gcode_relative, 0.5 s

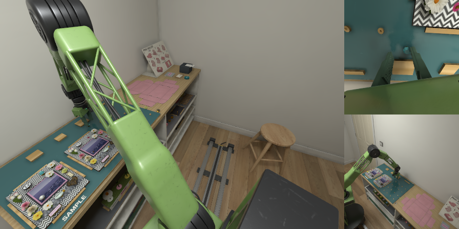R 870 -34 32, 0 1 -100, -57 82 0, 42. Base. Camera -2 131 671, 52 -58 -63, -74 -67 0

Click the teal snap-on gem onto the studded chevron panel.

G91 G1 X1.0 Y-0.7 Z10.8
